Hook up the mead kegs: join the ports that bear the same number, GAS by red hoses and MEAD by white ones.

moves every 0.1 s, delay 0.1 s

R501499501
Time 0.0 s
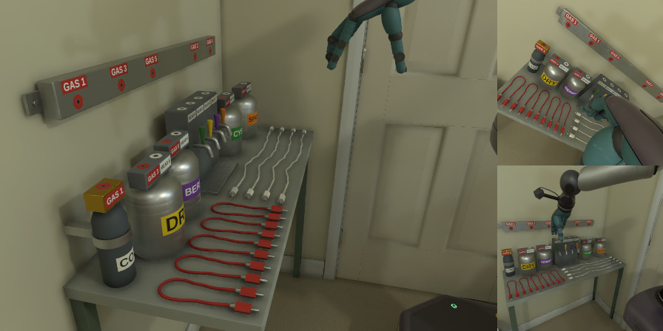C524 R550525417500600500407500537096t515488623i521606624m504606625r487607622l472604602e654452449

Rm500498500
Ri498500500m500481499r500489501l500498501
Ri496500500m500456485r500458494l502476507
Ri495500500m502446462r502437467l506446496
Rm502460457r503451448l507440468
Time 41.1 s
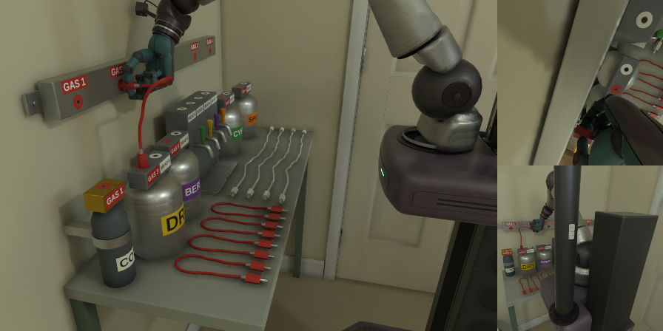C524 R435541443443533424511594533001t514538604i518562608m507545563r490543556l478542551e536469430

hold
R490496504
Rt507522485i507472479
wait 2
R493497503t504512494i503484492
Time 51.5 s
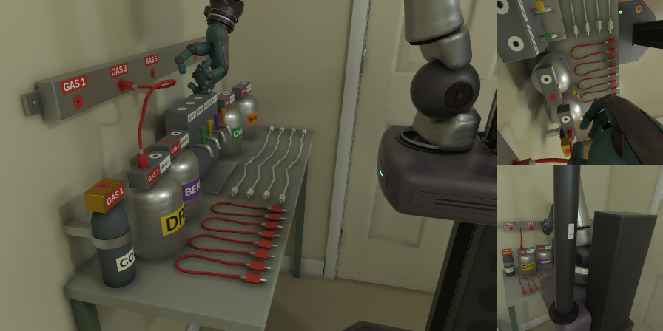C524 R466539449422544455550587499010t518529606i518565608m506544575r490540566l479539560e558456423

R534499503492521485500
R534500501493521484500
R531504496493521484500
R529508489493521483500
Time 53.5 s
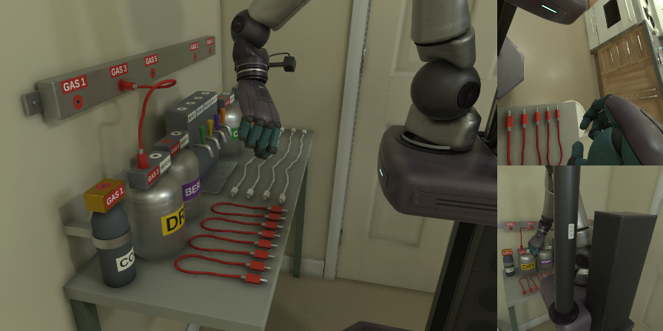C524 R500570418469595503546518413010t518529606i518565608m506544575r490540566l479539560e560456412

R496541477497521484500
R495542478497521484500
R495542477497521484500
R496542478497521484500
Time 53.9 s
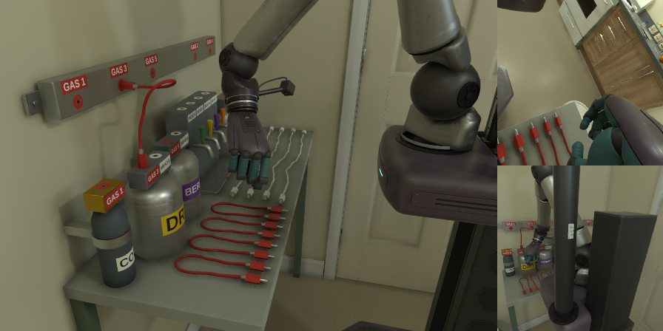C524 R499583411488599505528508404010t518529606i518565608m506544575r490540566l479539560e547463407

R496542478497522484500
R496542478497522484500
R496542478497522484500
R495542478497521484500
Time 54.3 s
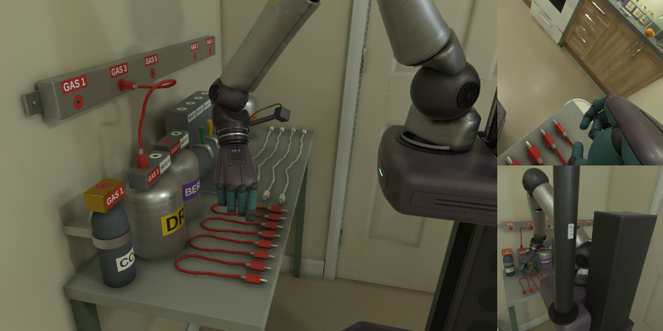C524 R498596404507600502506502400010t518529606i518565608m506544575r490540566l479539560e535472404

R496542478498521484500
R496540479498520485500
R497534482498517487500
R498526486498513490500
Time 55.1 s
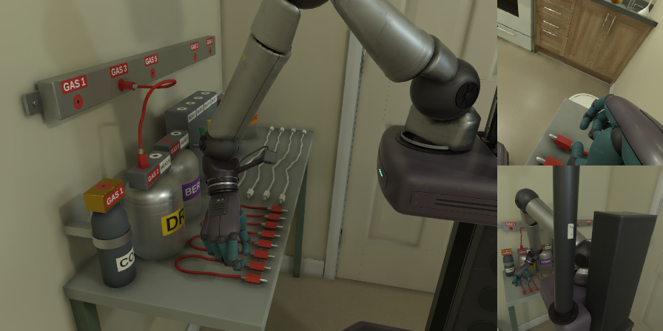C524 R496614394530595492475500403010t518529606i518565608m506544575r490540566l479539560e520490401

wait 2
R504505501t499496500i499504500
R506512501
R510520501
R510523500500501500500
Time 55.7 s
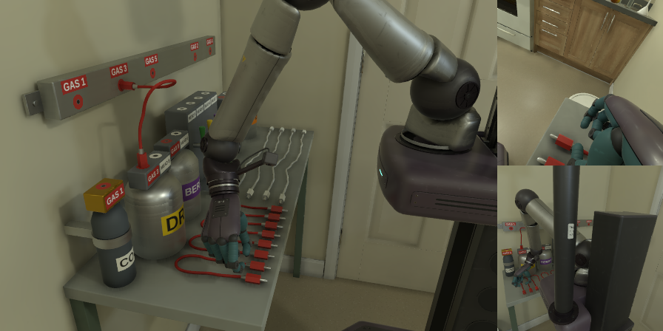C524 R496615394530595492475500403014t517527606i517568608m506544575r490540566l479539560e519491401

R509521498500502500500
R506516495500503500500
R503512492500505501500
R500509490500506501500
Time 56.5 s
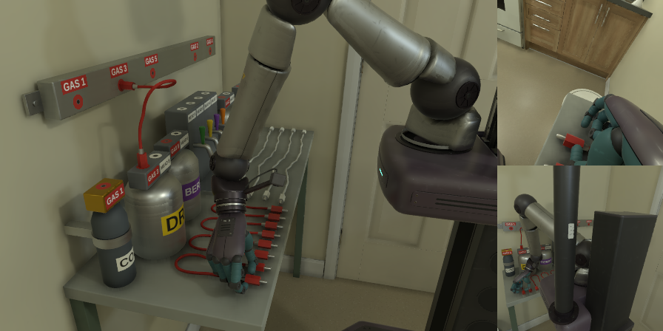C524 R498624390529595491467501406016t518525606i517569608m506544575r490540566l479539560e517495400

hold
R502506501t499499501
hold
hold
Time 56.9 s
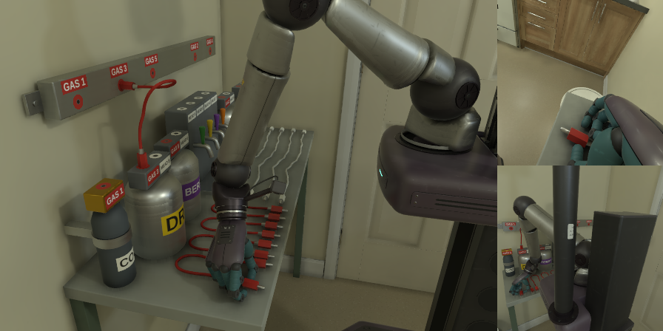C524 R498626388529595490464501407015t517526606i517568607m506544575r490540566l479539560e516497400

Rt500504500i500495500
R501500501500501500500
Rt500504500
R501500500500502500500i501495500
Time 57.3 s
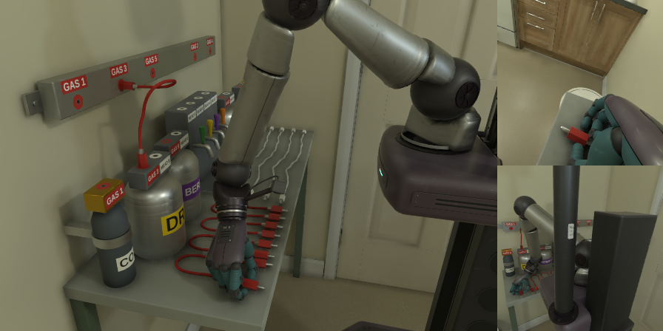C524 R498626389529595489464500407011t517528606i517565608m506543575r490540566l479539560e516497401

Rt500502500
Rt500502500i501495500
Rt500499500i499500500
Rt500502499i500497498m500500499r500500499l500500499
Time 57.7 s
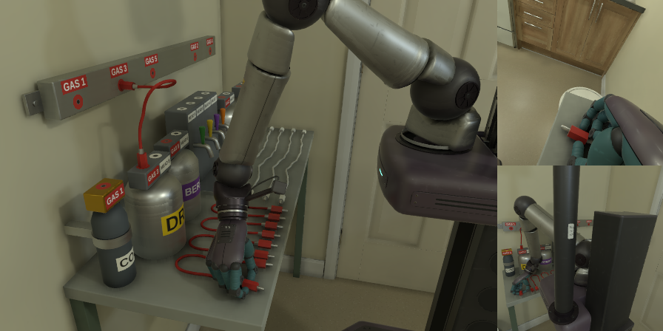C524 R498626389529595489462500408007t518530606i518561608m506543575r490540566l479539560e516497401

R501495500t501507497i501493496m501500497r500500497l500500497
R501488500t501510496i502491495
R501478500t500507497i501493497m500500497r500500497l501500497
R501471501t500505499i500496500m500500497r500500497
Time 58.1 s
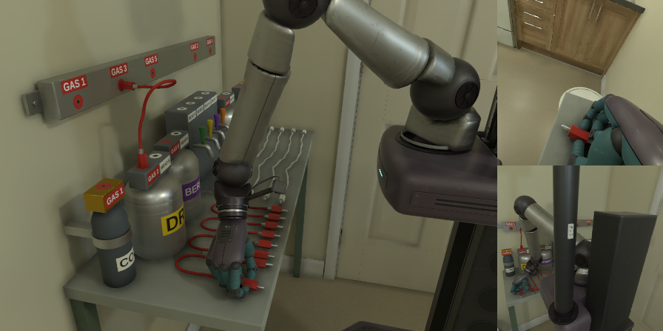C524 R498626388529595489462501408004t518532605i519559606m507543572r490540564l479539557e516496401

R501471501t500504499i500497501m500500497r500500497l501501498
R501475501m500500497r500500497l500500498
R501484501i501496498m500500497r500500497l500500498
Rm500500497l500500498
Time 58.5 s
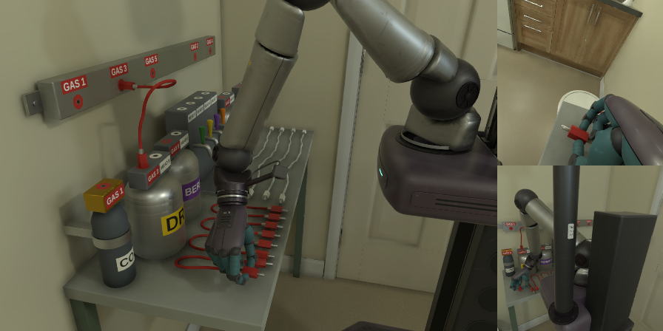C524 R498618388529595489462500408004t517532607i518560608m507543568r490540560l479540554e520490400

Rm500500497r500501498l500501498
hold
Rm500501498r499501498l500501499
hold
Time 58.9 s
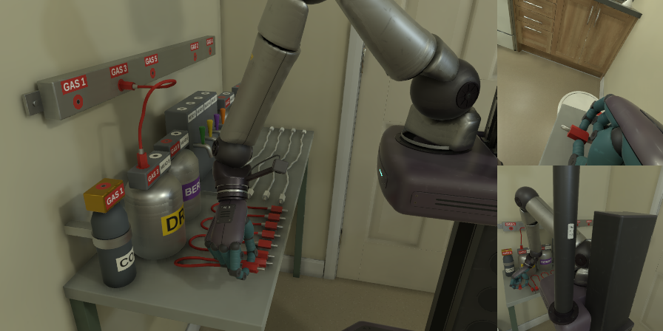C524 R498616388529595489462501408004t517532607i519560607m507544564r490541557l479541552e521488400

R501498500500500501500t501505497i501495498m500501499r499501499l500501499
R500492500503502504500t501508495i501492497r500502500l500501500
R498485500507505507500t501509495i501491496
R497477500512508511500t501510495i501490496r500501500e533468485
R496472500515509514500i502490496e542462483
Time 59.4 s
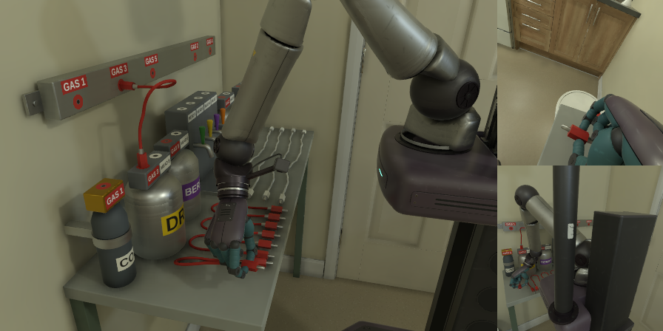C524 R497614388526596491460502408004t518533606i518559607m507545563r490543557l478542551e524486400

R495468500516511516500r500500499e549460483
R495467499517511517500e552461487
R495466500517512517500t501511494l500500499
R495466500518511517500t502513492i502488494
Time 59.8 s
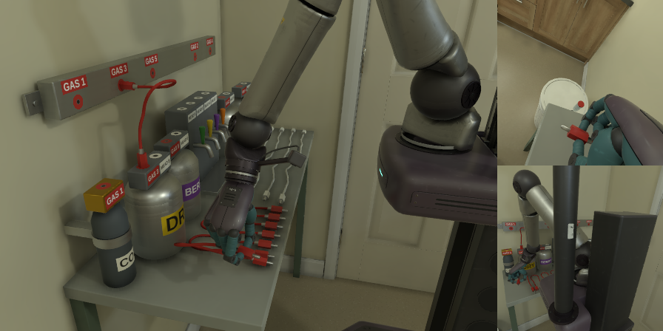C524 R495605389511599505450510414004t518533606i519559607m507545563r490543556l478542551e537474395

R495466500518511517500t502515491i502486493
R494467499518511516500t501513493i501488494m500500499
R493467499518512516500t502514492i501486493
R492467500518513515500t502510494i501490495
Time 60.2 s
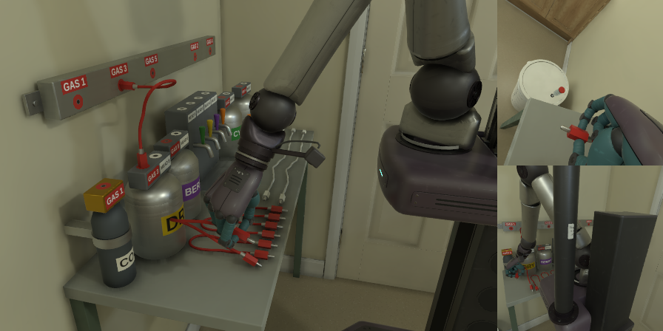C524 R492595389495597523438515423003t517533606i520559608m507545563r490543556l478542551e553464393

R488468500518514514500t502512493i502488494
R482467500518515512500i502489495
R477467501518517510500t501510495i502490496
R474467501518518509500
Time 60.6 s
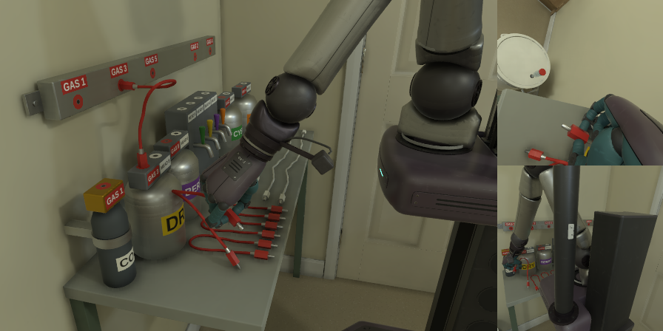C524 R488585390486589543425519436003t518533606i518559608m507545562r490543556l478542551e563460393

R473468502518519508500i502490495
R473468501518518508500t501511493i502489494
R473468501518518508500
R473468500518518508500t502514492i502487493
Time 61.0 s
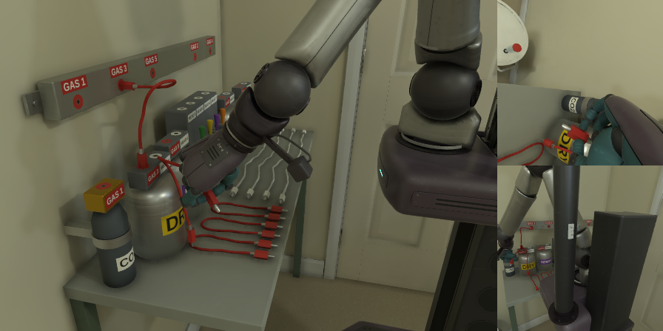C524 R479575391489578561413522456004t518533606i519559608m507545562r490543556l478542551e562460394

R473469501518519508500t502516491i502485492
R472470501518519508500t502518489i503483490
R469472503518519508500t503520488i504482489
R464475505518519507500t503522486i503480487
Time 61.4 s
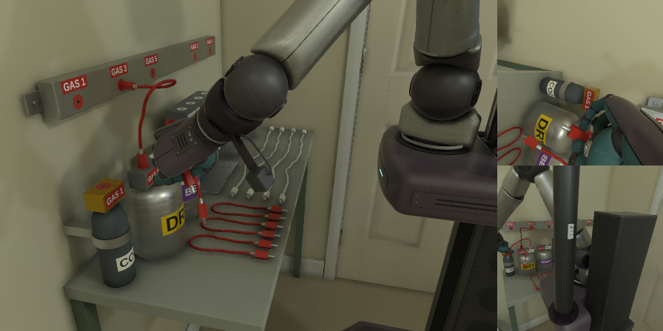C524 R471565392497565576405521478003t518533606i520558608m507545562r490543556l478542551e558464387

R457480508518519507500
R452484510518519507500
R449487512518518507500
R448488512518518508500
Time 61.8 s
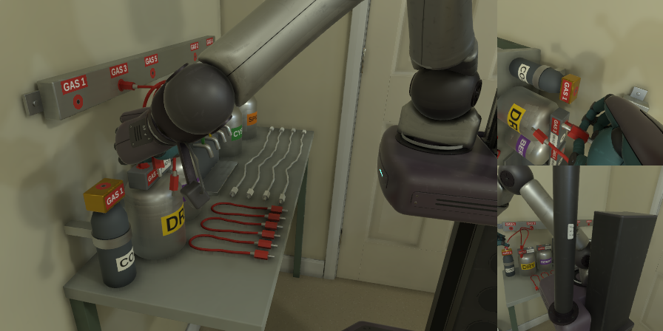C524 R459558394510549586401517502003t518534606i518559608m507545562r490543556l478542551e548475378

R448488513518518508500
R450488512517517507500
R459491510514515506500
R469493508511511505500
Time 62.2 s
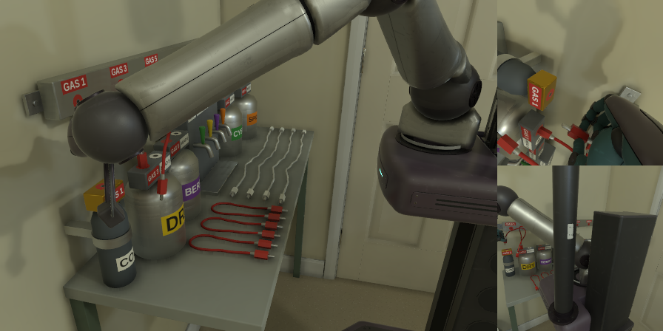C524 R443554398525533591403507524003t518534606i518559608m507545562r490543556l478542551e533494372

R482495505507507503500
hold
hold
hold
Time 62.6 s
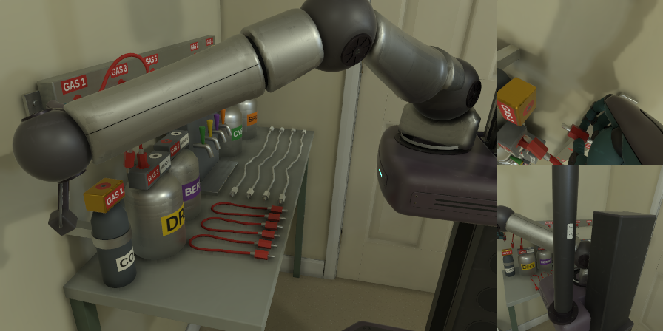C524 R435552400533526591406501534003t518534606i518559608m507545562r490543556l478542551e524508373

hold
hold
hold
hold
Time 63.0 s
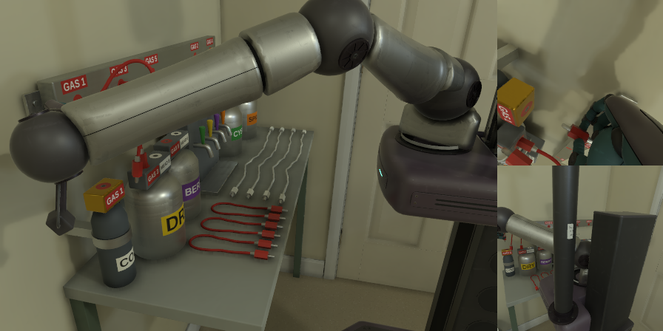C524 R435552400533525591406500534003t518534606i518559608m507545562r490543556l478542551e524509373

hold
hold
hold
hold
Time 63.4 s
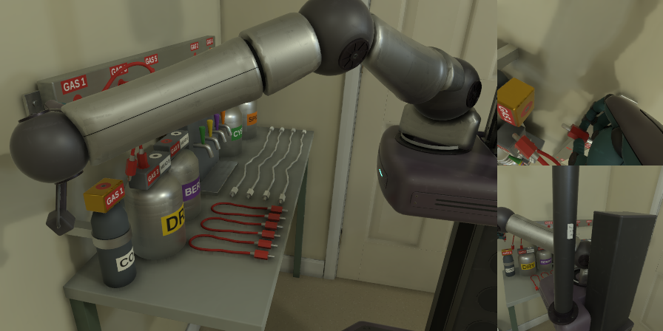C524 R435552400533525591406500534003t518534606i518559608m507545562r490543556l478542551e524509373

hold
hold
hold
hold
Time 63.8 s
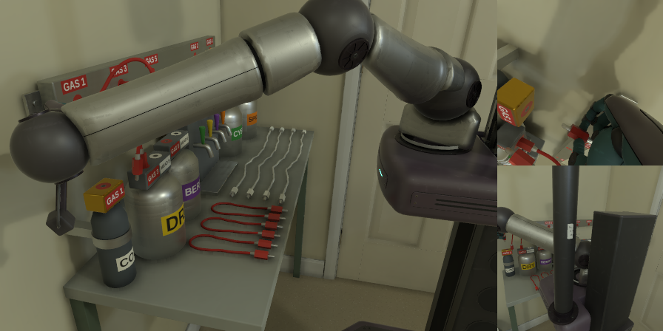C524 R435552400533525591406500534003t518534606i518559608m507545562r490543556l478542551e524509373

hold
hold
hold
R502507501
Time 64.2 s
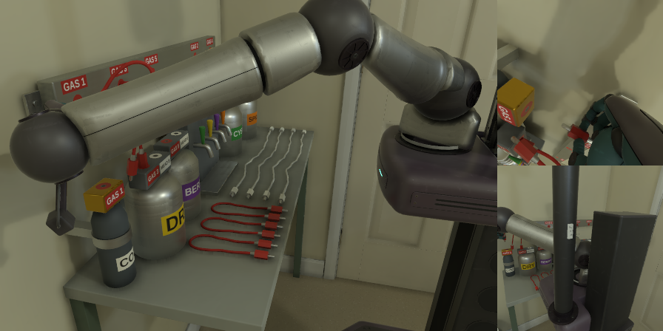C524 R435552400533525591406500534003t518534606i518559608m507545562r490543556l478542551e524509373

R502514502501500500500
R503523502
R503527502502500500500
R503526502
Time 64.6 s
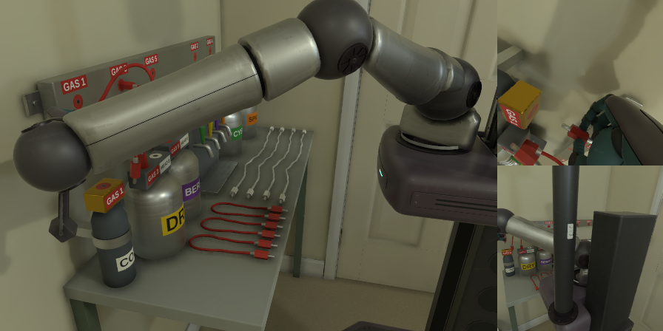C524 R435555401533525591406500534003t518534606i518559608m507545562r490543556l478542551e524510373

R502523502t502519488i504481487
R502517501t501515492i503485491m500501499r500501499
R502512501t501510494i502489494l500501499
R502507501t501509495i502490495
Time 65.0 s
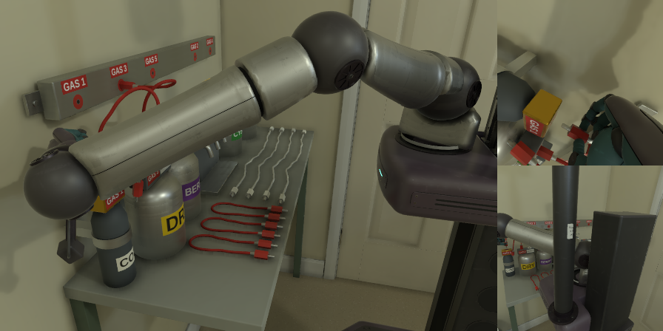C524 R435563401533523591406500534003t518534606i518559608m507545562r490543555l478542550e523515372

Rl501500500
Rm500500501
hold
hold
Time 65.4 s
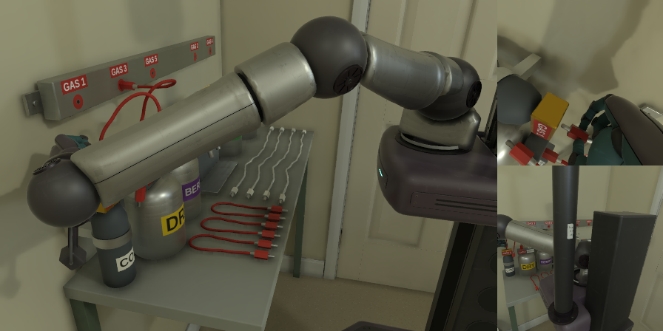C524 R436565401533523591406500534004t518533606i519559608m507546562r490544555l478542550e523516372

hold
hold
hold
hold
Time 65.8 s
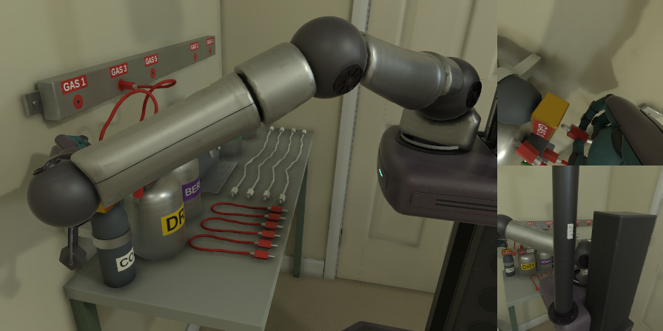C524 R435565401533523591406500534004t518533606i519559608m506546562r490544555l478542550e523516372

hold
hold
R501499501
R501500501
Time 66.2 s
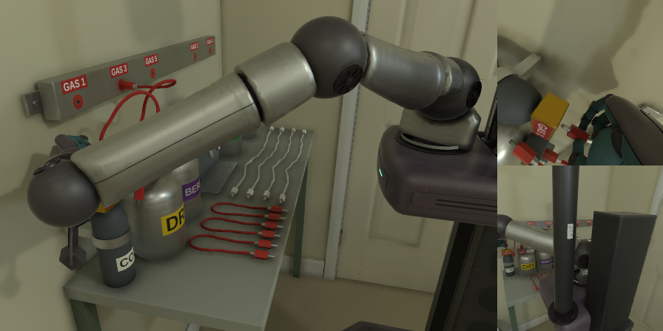C524 R435565401533523591406500534004t518533606i519559608m506546562r490544555l478542550e523516372

R500501501
R501502501
R501503501
R501504501
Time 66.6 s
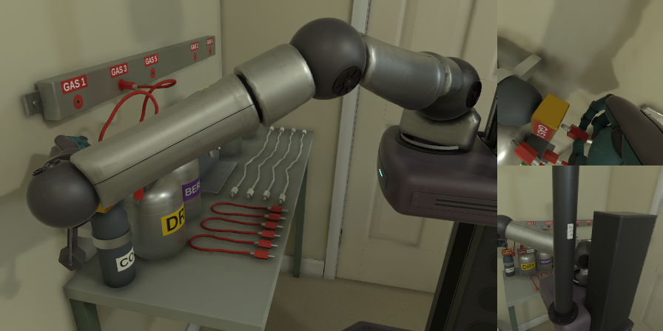C524 R435565401533523591406500534004t518533606i519559608m506546562r490544555l478542550e522516372

R501504501
R501504501
hold
hold
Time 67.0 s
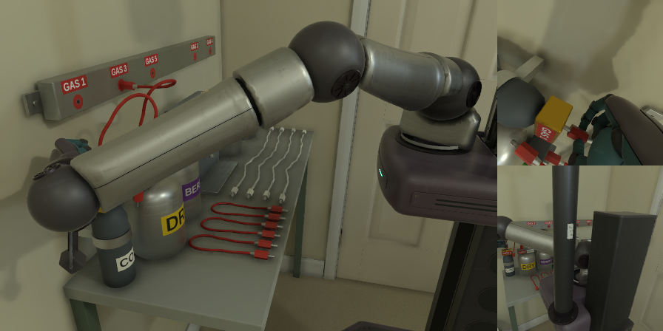C524 R435566401533523591406500534004t518533606i519559608m506546562r490544555l478542550e522517372

Rt502512494i502488493r500500501l500500501
Rt502514492i502486491
Rt502516491i501484490
Rt503518489i501482489
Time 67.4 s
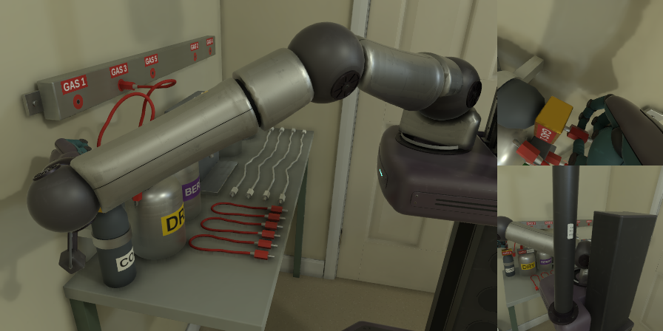C524 R435567401533524591406500534004t518534606i521559607m506546562r490544556l478542551e522517372

R502500500t504520488i504481488
R502500500t505525483i506477483
R503502499499500500500t505526482i506476482
R504503498t505527482i506475482
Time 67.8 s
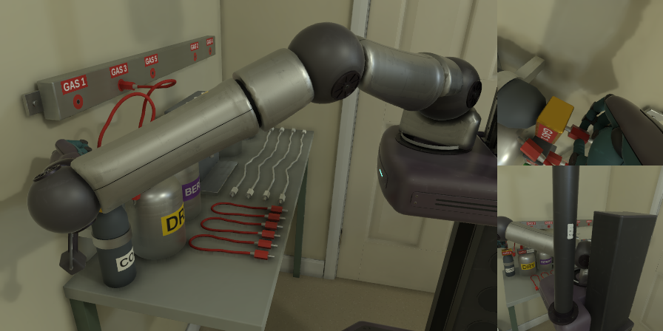C524 R435567401533524591406500534003t517534605i518558607m506546562r490544556l478542551e522517372

R505505497498500500500
R505508496498499500500
R506511496
R506513497
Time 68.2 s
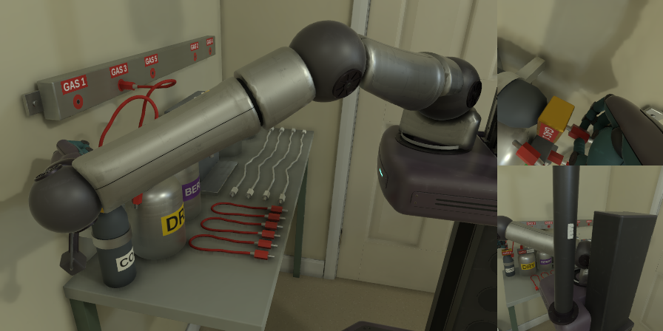C524 R436567401533525591406500534002t518535606i518559607m506546562r490544556l478542551e522517372

R506512498
R506512498499500499500
Rt504525482i507473480
hold
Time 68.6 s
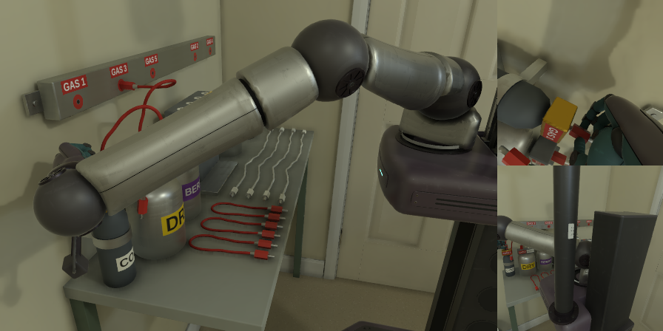C524 R436568400532526591406499534002t517536605i518560608m506546562r490544556l478542551e523517371

hold
hold
hold
R504511499
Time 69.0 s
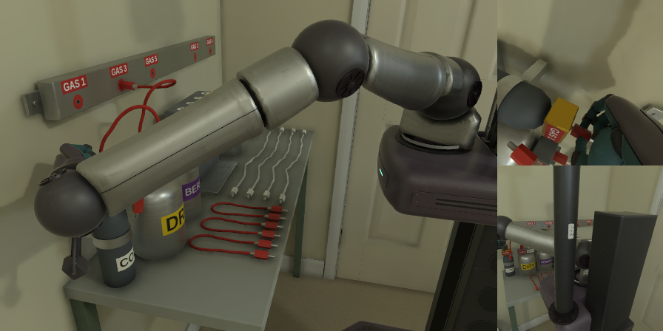C524 R436569400532527591406498534001t516537605i518561608m506546562r490544556l478542551e523517371

R504512499
R503513499
R503514499
hold
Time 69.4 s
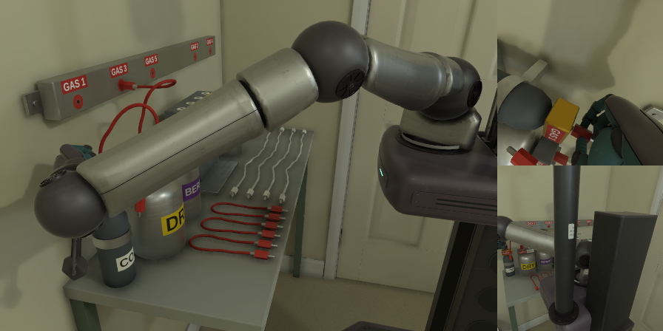C524 R436569400532527591406498534001t515537604i518561608m506546562r490544556l478542551e523517371

hold
hold
hold
R504512500
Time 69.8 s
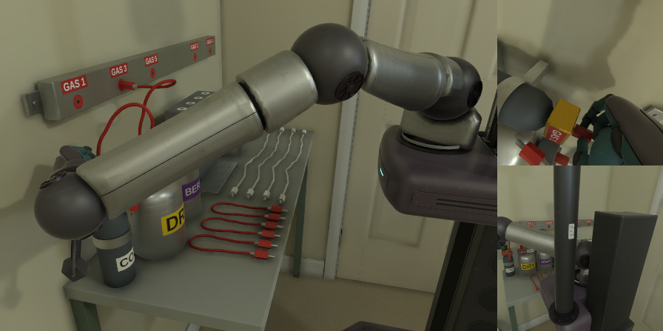C524 R436570400532527591406498534001t514538604i518561608m506546562r490544556l478542551e522518371

hold
R505513501
hold
Rt507522485i507471479
